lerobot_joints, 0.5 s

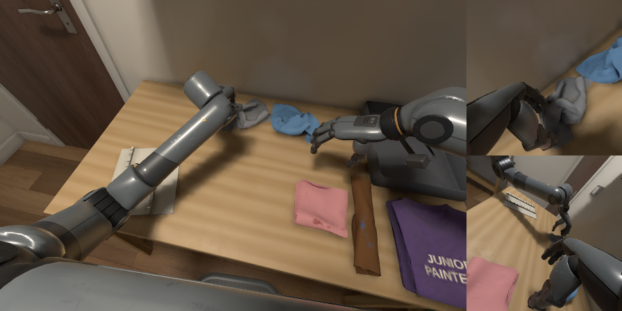R joints 42 96 -50 134 103 -40 -22, 463 -196 142, 2 3 -100, 42 91 4, 72, tips 17 3 124, 28 91 125, 6 92 125, -17 91 121. L joints 27 22 -31 98 10 -71 35, 649 107 73, 12 -2 -99, -98 12 -12, 52, tips 16 -12 124, 27 -81 125, 6 -80 124, -16 -80 121. Torso joints 596. Base. Head 8 55. Camera 121 10 580, 57 8 -82, 14 -99 0
{"right_j1.pos": 42.3, "right_j2.pos": 95.5, "right_j3.pos": -50.2, "right_j4.pos": 133.5, "right_j5.pos": 103.3, "right_j6.pos": -39.8, "right_j7.pos": -22.4, "right_grip.pos": 75, "right_thumb_x.pos": 17.0, "right_thumb_y.pos": 2.5, "right_thumb_z.pos": 124.0, "right_index_x.pos": 27.6, "right_index_y.pos": 90.9, "right_index_z.pos": 124.5, "right_middle_x.pos": 5.6, "right_middle_y.pos": 91.5, "right_middle_z.pos": 124.8, "right_ring_x.pos": -16.5, "right_ring_y.pos": 90.9, "right_ring_z.pos": 121.4, "left_j1.pos": 27.2, "left_j2.pos": 21.9, "left_j3.pos": -30.9, "left_j4.pos": 98.1, "left_j5.pos": 9.7, "left_j6.pos": -70.7, "left_j7.pos": 35.2, "left_grip.pos": 54, "left_thumb_x.pos": 16.1, "left_thumb_y.pos": -11.9, "left_thumb_z.pos": 123.9, "left_index_x.pos": 26.6, "left_index_y.pos": -80.6, "left_index_z.pos": 124.8, "left_middle_x.pos": 5.6, "left_middle_y.pos": -79.6, "left_middle_z.pos": 124.2, "left_ring_x.pos": -15.6, "left_ring_y.pos": -80.2, "left_ring_z.pos": 121.2, "t1.pos": 596.3, "forward.pos": 0.0, "left.pos": 0.0, "turn_left.pos": 0.0, "pan.pos": 7.9, "tilt.pos": 55.1}

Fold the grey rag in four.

{"right_j1.pos": 42.3, "right_j2.pos": 95.5, "right_j3.pos": -50.2, "right_j4.pos": 133.5, "right_j5.pos": 103.3, "right_j6.pos": -39.8, "right_j7.pos": -22.4, "right_grip.pos": 75, "right_thumb_x.pos": 17.0, "right_thumb_y.pos": 2.2, "right_thumb_z.pos": 123.8, "right_index_x.pos": 27.6, "right_index_y.pos": 91.0, "right_index_z.pos": 124.5, "right_middle_x.pos": 5.6, "right_middle_y.pos": 90.8, "right_middle_z.pos": 124.9, "right_ring_x.pos": -16.8, "right_ring_y.pos": 90.9, "right_ring_z.pos": 121.3, "left_j1.pos": 26.6, "left_j2.pos": 21.8, "left_j3.pos": -31.2, "left_j4.pos": 96.8, "left_j5.pos": 10.5, "left_j6.pos": -69.8, "left_j7.pos": 34.6, "left_grip.pos": 52, "left_thumb_x.pos": 16.9, "left_thumb_y.pos": -13.3, "left_thumb_z.pos": 123.7, "left_index_x.pos": 26.6, "left_index_y.pos": -79.6, "left_index_z.pos": 124.8, "left_middle_x.pos": 5.6, "left_middle_y.pos": -79.8, "left_middle_z.pos": 124.1, "left_ring_x.pos": -15.8, "left_ring_y.pos": -80.4, "left_ring_z.pos": 121.1, "t1.pos": 596.3, "forward.pos": 0.0, "left.pos": 0.0, "turn_left.pos": 0.0, "pan.pos": 8.0, "tilt.pos": 55.1}
